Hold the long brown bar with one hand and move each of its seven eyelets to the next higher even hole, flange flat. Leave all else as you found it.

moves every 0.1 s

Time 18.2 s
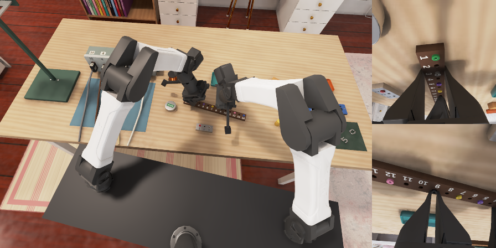C564 R534674361504585553401495515008 L507679367546587483529504596029

hold
R500500499
R500497499500500499500
R500495498499500498500
R501492498499500497500
R501492498
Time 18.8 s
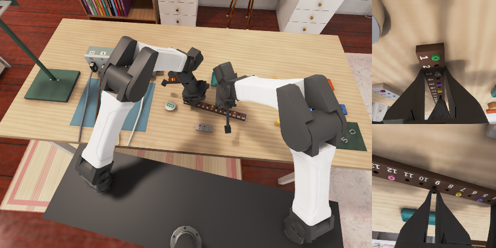C564 R533672361505585553401497514008 L507679367546587483529504596029

R502492499
R505494498499501500500
R507495497501502502500
R509498495501503503500
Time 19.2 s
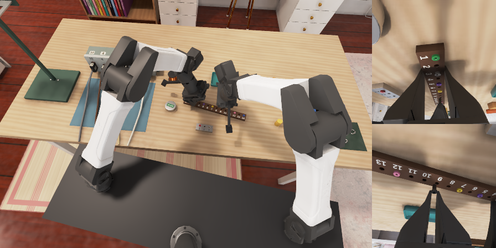C564 R535670360505585553401496516008 L507679367546587483529504596029

R510499495
R509500497
R507501499
R504502500
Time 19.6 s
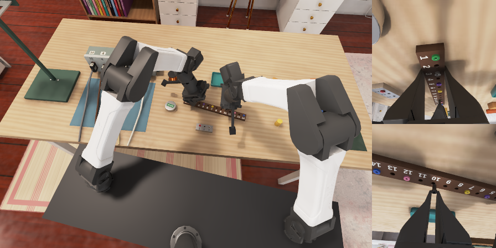C564 R538670358505585553402495518008 L507679367546587483529504596029

hold
hold
R501500501500500500500
R502500502
hold
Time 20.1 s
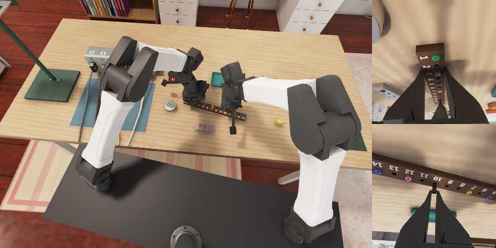C564 R539670359505585553402495518008 L507679367546587483529504596029

hold
hold
R500501500
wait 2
R500503500
R499505500
R499506500
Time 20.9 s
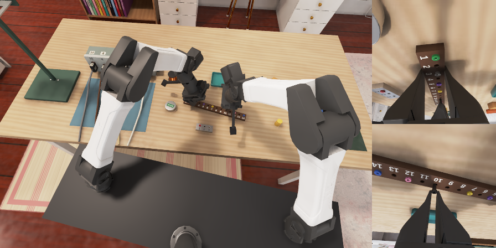C564 R539671359505585553402495518008 L507679367546587483529504596029

R500506500
hold
hold
hold
